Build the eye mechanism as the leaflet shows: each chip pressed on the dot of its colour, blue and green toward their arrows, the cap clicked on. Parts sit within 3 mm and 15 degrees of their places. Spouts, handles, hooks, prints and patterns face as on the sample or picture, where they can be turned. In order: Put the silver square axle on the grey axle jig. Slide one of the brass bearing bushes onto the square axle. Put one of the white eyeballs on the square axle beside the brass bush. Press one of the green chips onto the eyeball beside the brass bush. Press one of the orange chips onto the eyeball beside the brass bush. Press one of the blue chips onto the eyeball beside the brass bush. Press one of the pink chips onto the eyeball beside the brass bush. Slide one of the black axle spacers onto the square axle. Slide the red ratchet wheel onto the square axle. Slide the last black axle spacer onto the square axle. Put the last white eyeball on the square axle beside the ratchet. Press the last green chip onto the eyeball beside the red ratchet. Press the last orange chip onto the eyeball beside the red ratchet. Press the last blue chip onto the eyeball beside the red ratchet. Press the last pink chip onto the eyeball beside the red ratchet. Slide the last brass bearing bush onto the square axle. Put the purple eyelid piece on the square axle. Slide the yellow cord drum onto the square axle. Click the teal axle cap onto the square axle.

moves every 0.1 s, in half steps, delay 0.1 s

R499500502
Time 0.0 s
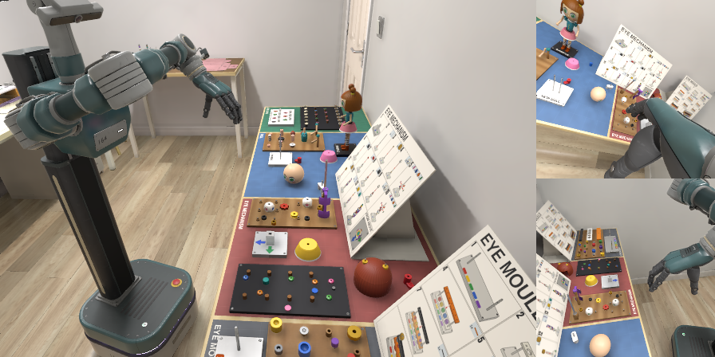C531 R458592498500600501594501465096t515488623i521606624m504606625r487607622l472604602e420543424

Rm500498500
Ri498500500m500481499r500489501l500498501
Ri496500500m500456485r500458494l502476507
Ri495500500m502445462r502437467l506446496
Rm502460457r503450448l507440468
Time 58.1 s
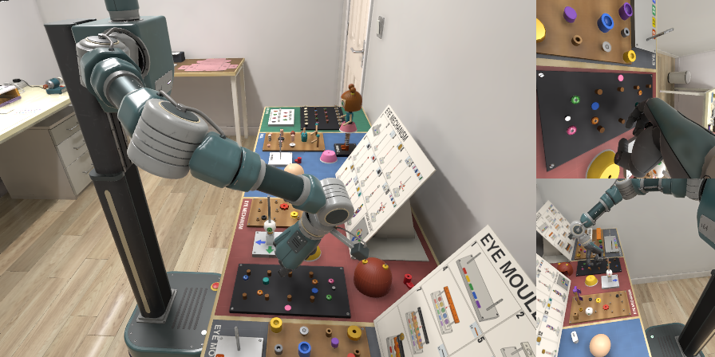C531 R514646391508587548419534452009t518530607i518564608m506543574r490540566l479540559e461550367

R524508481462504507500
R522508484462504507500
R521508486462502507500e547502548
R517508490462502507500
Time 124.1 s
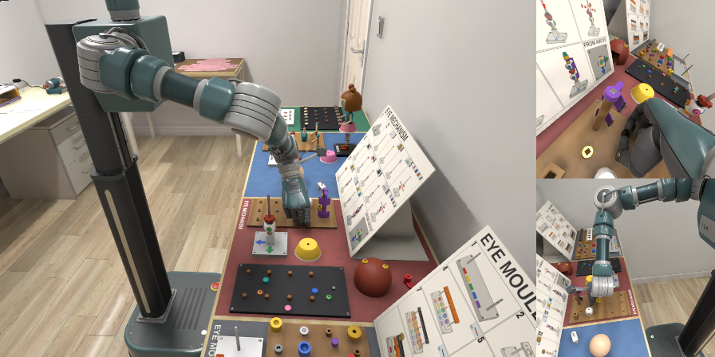C531 R521656444521598502504501400004t518533606i518560607m507544570r490540562l479540556e488558409

Rt500504498m500500497r500500497l500500498
hold
Rm500500497r500500497l500501498
R499496502
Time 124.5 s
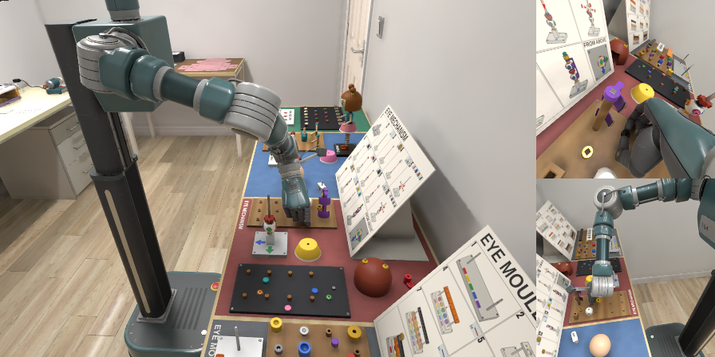C531 R521655444521598502504501400004t518533606i518560608m507544567r491540559l479540553e488558409

R497476500499500502500m500500497r499501498l500501498
R495452496
R490426487498502503500t500503499i501495498m500501498l500501499
R480412477495500504500t499501499i500497498r500502499
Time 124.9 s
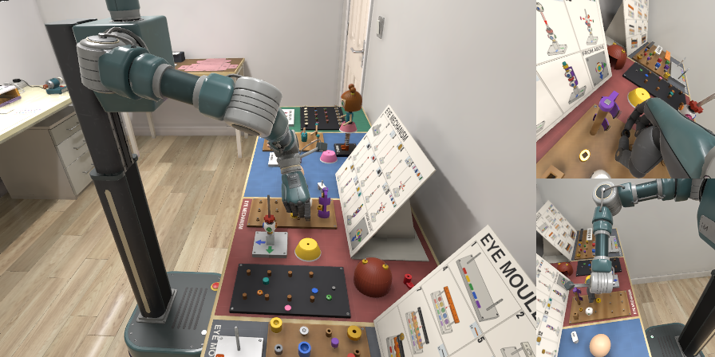C531 R520647443519598501503500400004t518533606i518560608m507544564r490541557l478541552e488552406

R474404468495498504500m500500501r500501501l500500501
R469406464496496505500i501496498m500499502
R462412461496494505500t500502499
R451418458498488503500t500503499i501495498
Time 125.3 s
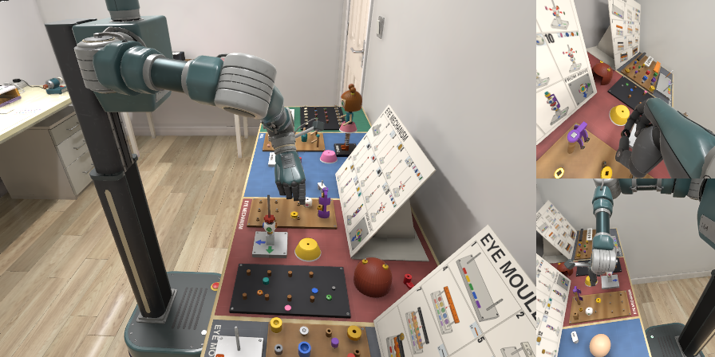C531 R513625434516599499507497400004t518533606i518560608m507544565r490542558l478541552e485538395

R440428453499484502500i501494497m500501499r500501499l501500499
R432440447501480498500t500504498m500501498r500501498
R431462446504474498500
R434480451505470496500l500501499
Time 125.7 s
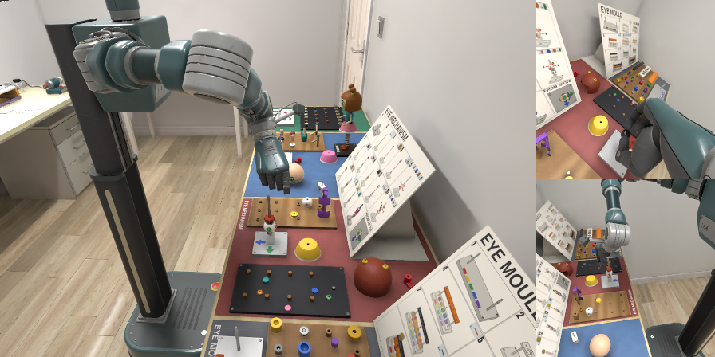C531 R501615424517598502521499402004t518533606i518560608m507545563r490543557l479541551e473528378

R452494467505472496500
R472502484502480497500
R490504497501490498500e477510478
Rt500502499i501496498e490506490
